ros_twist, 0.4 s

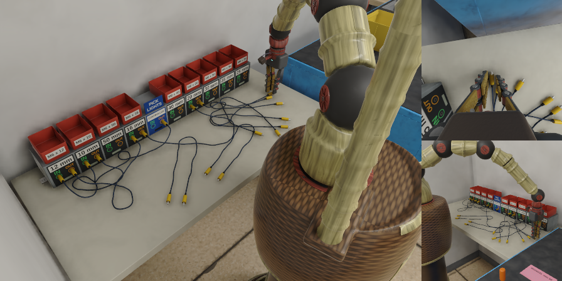R 456 -594 34, 0 1 -100, -94 33 1, 18. Base. Camera -44 602 883, 43 -60 -68, -82 -57 -2

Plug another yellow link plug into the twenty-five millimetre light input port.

twist: {linear: {x: 0.008, y: 0.029, z: -0.027}, angular: {x: 0.00, y: 0.00, z: 0.00}}
gripper: {position: 0.018}
cmd_vel: {linear: {x: 0.000, y: 0.000}, angular: {z: 0.000}}
